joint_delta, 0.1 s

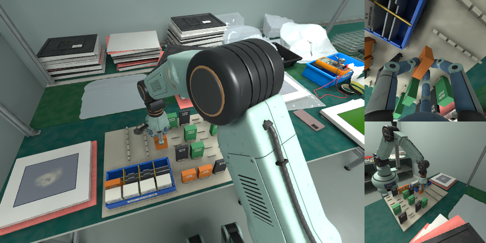R joints -19 30 90 -2 53 19, 477 174 852, -7 1 -100, 100 1 -7, 20, tips 0 -21 147, 13 10 145, -13 10 146. Torso joints 191. Base. Camera 53 190 1437, 63 -17 -76, -26 -96 0

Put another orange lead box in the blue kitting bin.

R489474498500532511485t500509497i496495498m505494497 B500500500
